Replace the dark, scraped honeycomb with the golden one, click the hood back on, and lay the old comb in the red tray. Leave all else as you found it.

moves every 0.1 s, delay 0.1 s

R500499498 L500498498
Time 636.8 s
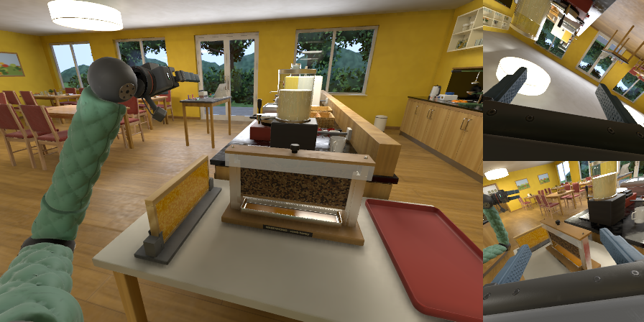C521 R621525341435507576576502565110e658632243 L456509418539507592411529535110e370611360

R500497498 L500497498
R500494498e499496502 L500493498e500496500
R500489499e498491501 L500488498e501491500
R500484498e498486501 L500483498e501486500
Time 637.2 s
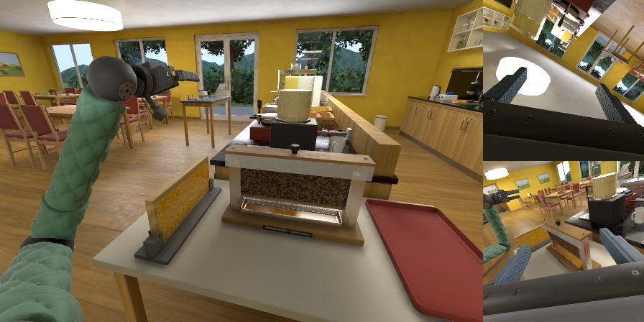C521 R621524341435507576576502565110e658632243 L456508418539507592411529535110e369611360

R501479498e498482501 L500479498e500482500
R501475498e499478502 L501475498e499477500
R500470499e500474504 L501470498e498471501
R500472498e500475503 L500471498e498473501
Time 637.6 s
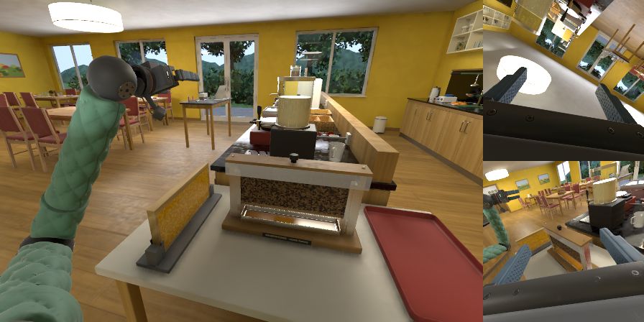C521 R621524341435507576576502565110e658633243 L456508418539507592411529535110e369611360

R500476498e499479502 L499476498e500478500
R501477498e498480501 L500477499e500480500
R500477499e498479501 L500476499e501479500
R500477498e498479501 L500476498e501479500
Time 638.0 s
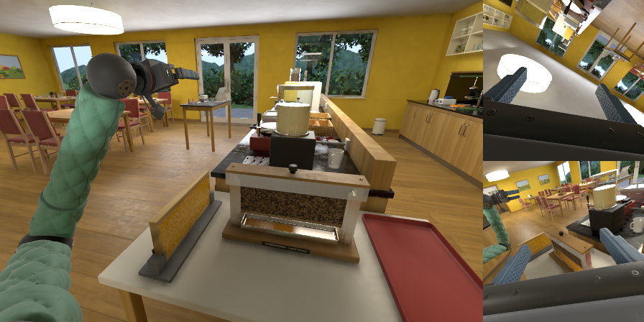C521 R621523341435507576576502565110e659632243 L456507418539507592411529535110e369610360

R500476498e498479502 L500476498e501479500
R501475498e499478502 L500475498e500478500
R500476498e499479502 L500475498e500477500
R500478498e499480501 L500476498e500479500
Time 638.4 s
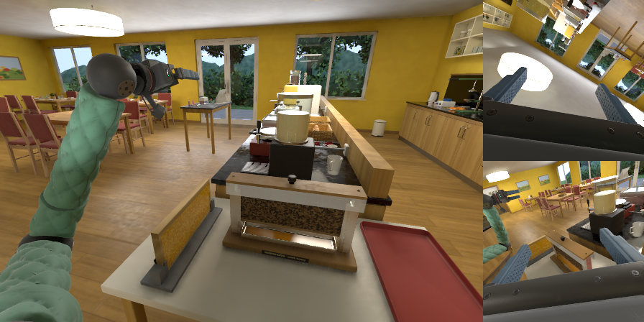C521 R621523341435507576576502565110e659632243 L456507418539507592411529535110e369610360

R500477498e499480502 L500477498e500479500
R501478498e498481502 L500478498e500480500
R500479498e498482501 L501479498e501482500
R500479498e498481501 L501478498e501481500
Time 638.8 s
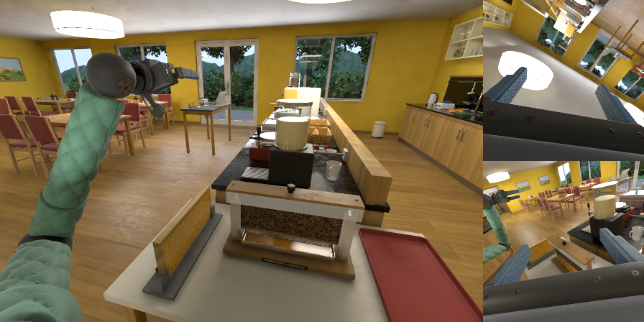C521 R621523341435507576576502565110e659631243 L456507418539507592411529535110e369610360

R500478498e498480501 L500477498e501480500
R501475498e499478502 L500474498e500477500
R500476498e499478502 L500475498e500478500
R500476498e499479502 L500476498e500478500
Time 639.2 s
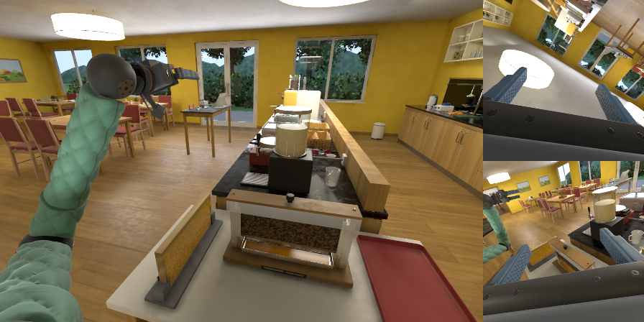C521 R621523341435507576576502565110e659632243 L456507418539507592411529535110e369610360

R500477498e498480502 L500477498e500480500
R501478498e498480502 L500478498e501480500
R501480498e497482501 L500479497e502483499
R500484498e496485500 L500483497e503487499
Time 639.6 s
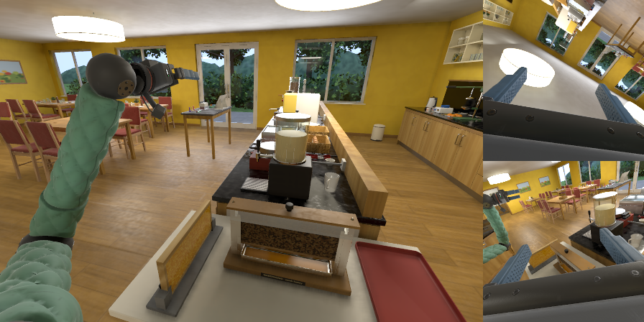C521 R621523341435507576576502565110e659632243 L456507418539507592411529535110e369610360

R500489498e497491500 L501489498e503493499
hold
L501497498
hold
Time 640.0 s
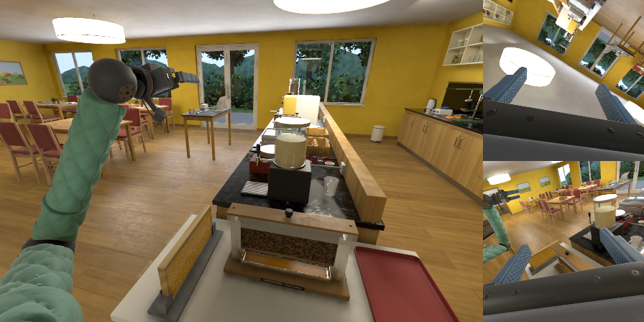C521 R621525341435507576576502565110e658632242 L456509418539507592411529535110e370612360

hold
hold
R497502501500499499500
R492507505499498498500
R485516512498497496500
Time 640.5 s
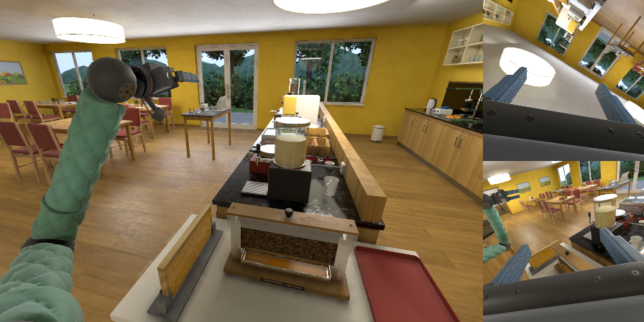C521 R620525341435508575576501565110e658632242 L456509417539507592411529535110e370611360

R479523518497495494500
R474530524495494493500
R471533526495493492500e489503518
R470534526495493491500e488503519
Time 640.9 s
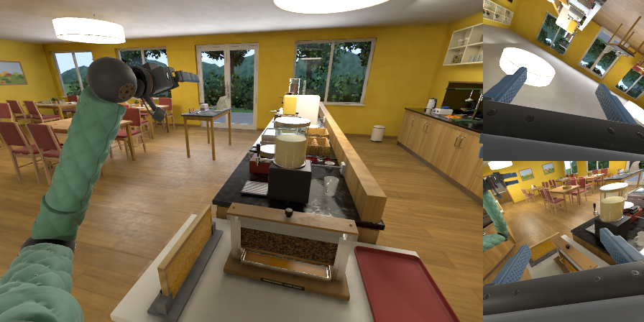C521 R612535349431516570571499570110e656633246 L456509418539507592411529535110e370611360

R469535526495493491500
R470534527495493491500
R471534526495493491500
R470535527495493491500
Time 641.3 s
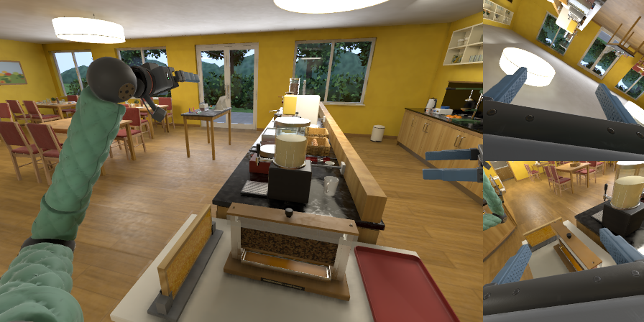C521 R600550361427530562563496577110e652633252 L456509417539507592411529535110e370611359

R471534526495493492500e486499523
R471534526495493492500e485498524
R470535527495493491500e484496525
R472533526495494491500e485494525
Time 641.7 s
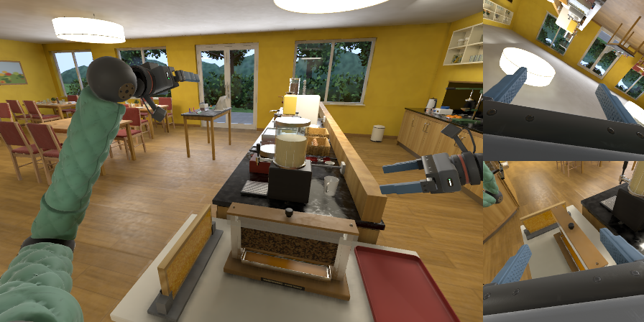C521 R589563372425541552555495583110e647632261 L456509417539507592411529535110e369611359

R472534526495494491500
R471534526495493491500
R471534527495493491500
R472533526495493492500 L500498498
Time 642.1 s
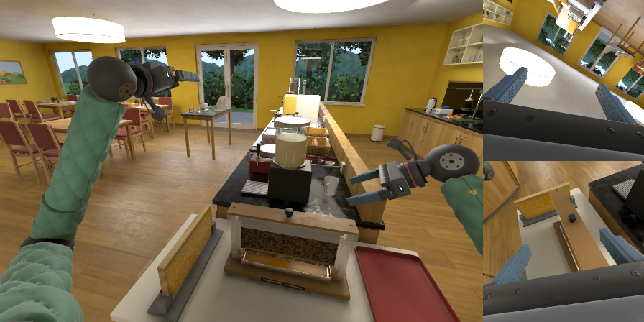C521 R575580385427556540545495589110e641630270 L456509417539507592411529535110e370610359

R472534525495493492500
R472533526495493491500e476491529
R472533526495493491500
R474530524496494492500
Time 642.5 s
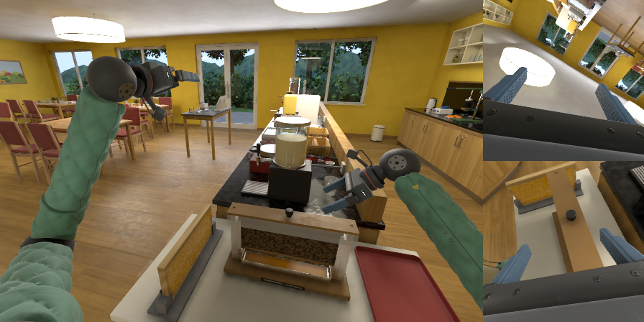C521 R563595396431567527535497594110e634626280 L456509417539507592411529535110e370610359

R479525520497495493500
R484519514497496495500
R490511508498498496500
R496503503
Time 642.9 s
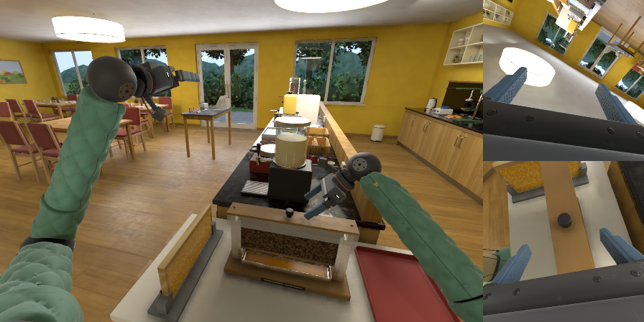C521 R554607405436575518526500596110e627622289 L456509417539507592411529535110e370610359

R499499500
hold
hold
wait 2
R501498498
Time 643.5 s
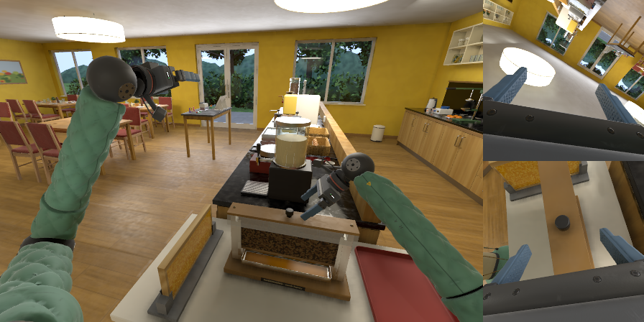C521 R552608407438576517526500596110e626621290 L456509417539507592411529535110e370610359

R501497497
hold
R500497498
hold
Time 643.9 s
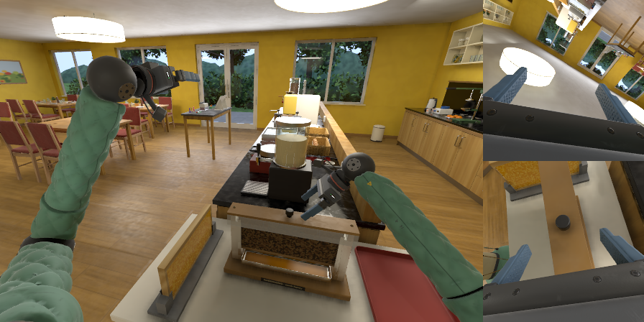C521 R553608406438576517526500596110e626621290 L456509417539507592411529535110e370610359

hold
R498502499500500500487
R494506500
R488514503
R484520505e483511506
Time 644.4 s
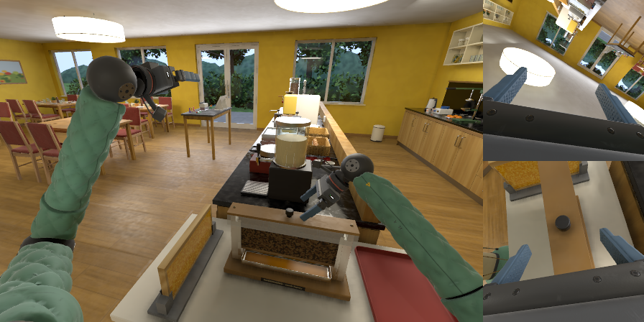C521 R551609407438576517526500596102e625622290 L456509417539507592411529535110e370610359

R481523505
R482521504
R488514502
R492508500
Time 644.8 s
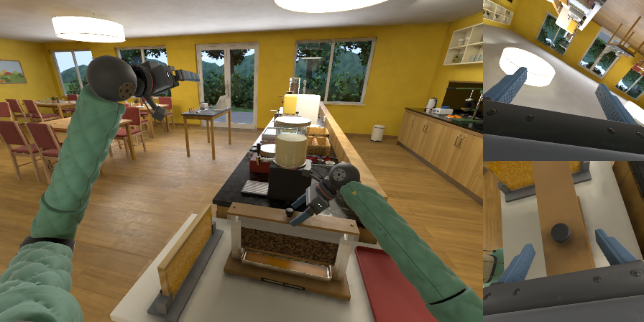C521 R544619409438576517526500596097e620626291 L456509417539507592411529535110e370610359

R496503499
hold
hold
hold
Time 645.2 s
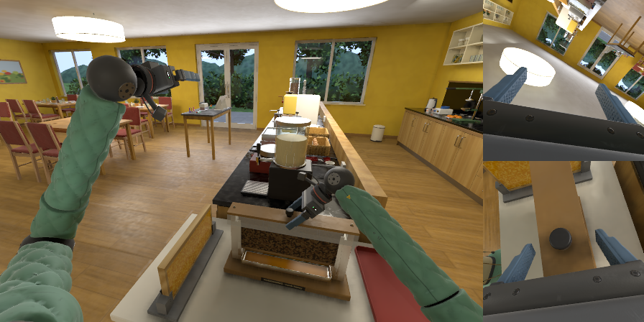C521 R542621410438576517526500596097e619627291 L457509417539507592411529535110e370610359

R500498499500500500460
R501498499500500500460
R501498498500500500460
R501498498500500500460
R500498498500500500490
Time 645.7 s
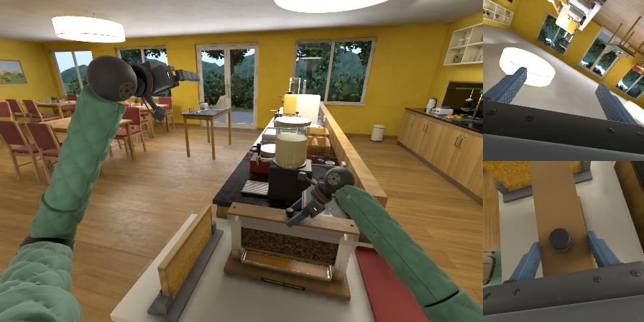C521 R542621410438576517526500596072e619627291 L457509417539507592411529535110e370610359

R500498498500500500490
R500495498500500500490
R500491498
R500482498
R501470498
R501461498
R500458498e495481513
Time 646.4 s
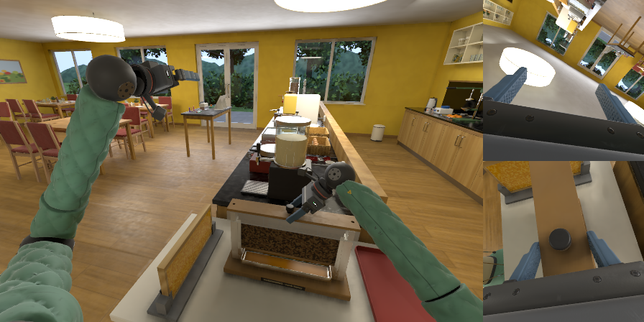C521 R542616410438576517526500596072e619624293 L456508416539507592411529535110e370610359

R500460499501500501500
R501471499
R501484499
R501491498
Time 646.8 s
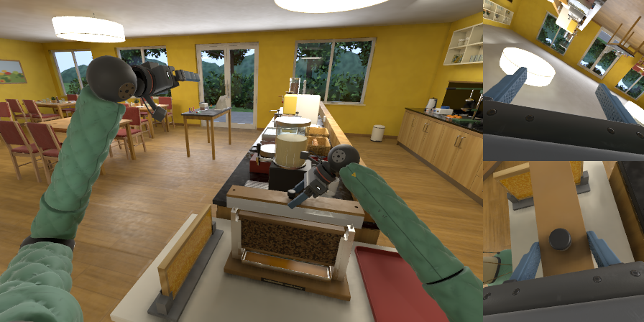C521 R542602410437576517526500596072e620617296 L457509417539507592411529535110e370610359

R500496498
hold
hold
R499497492 L500501498498500498500
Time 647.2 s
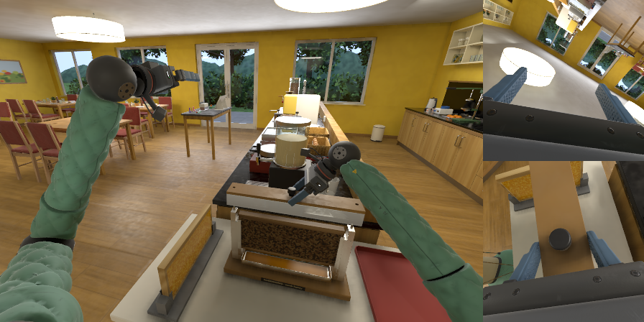C521 R542600410437576517526500596072e620617297 L457509416539507592411529535110e370610359

R497497485 L500504498496500496500
R494498473 L500509497492499493500
R491498462 L499513496488498491500
R488497452e507519485 L499517496486497489500
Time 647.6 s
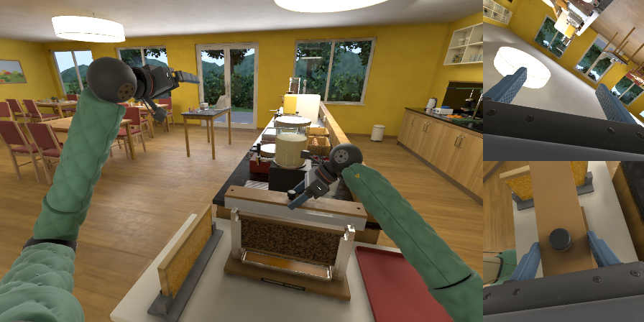C521 R540600402437576518527500596072e622619294 L456512416539512591414539532110e371611359

R487499448e506521483 L499518496485497488500
R486505448499499500500e506522481 L499519497485496488500
R487513451e506523479 L498519497485495488500
R489525458e504527477 L499519497485495488500
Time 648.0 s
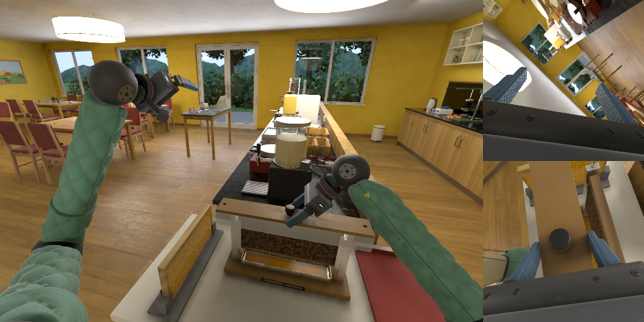C521 R535601385438576518527500596072e626628286 L456519416538523590420556519110e374614360

R492536466e502531475 L499519497484494488500
R495544479e499530476 L499518497485493489500e503505500
R498549488e497528477 L499519496485493489500e491499493
R499552494e495526479 L498519496485492489500e484495489
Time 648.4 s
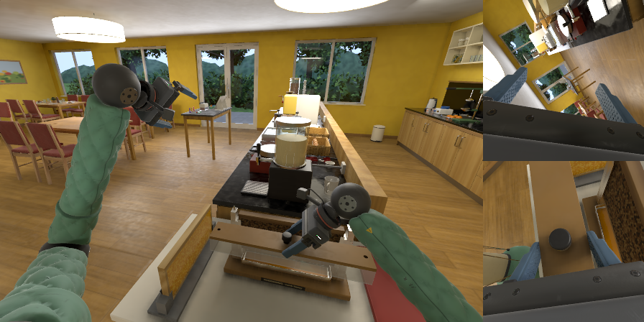C521 R531618371437576517526500597072e628640275 L455529415535538586432573496110e377617362

R499551497e494524480 L497518496486492490500e478491487
R500552498e494523481 L498518496486491490500e474486485
R501550499e493521482 L498518496486490490500e478487487
R501552498e493521482 L499519496486490490500e480487488
